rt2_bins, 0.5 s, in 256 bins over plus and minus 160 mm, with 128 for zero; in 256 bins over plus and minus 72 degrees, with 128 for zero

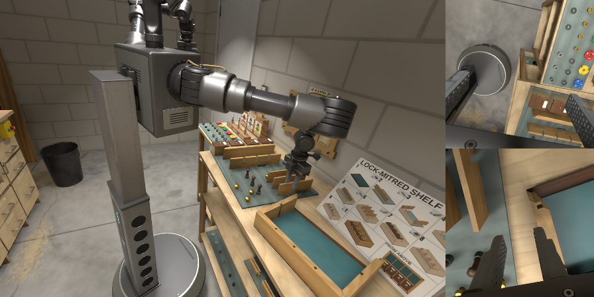R 440 -452 991, 0 -1 -100, -24 -97 1, 33. L 422 402 1372, 0 0 -100, 94 -33 0, 110. Base. Camera -287 -786 1519, 59 66 -47, 77 -64 8

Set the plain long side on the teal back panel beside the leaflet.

0 167 215 128 128 128 124 180 128 128 128 128 128 128 0 128 128 128
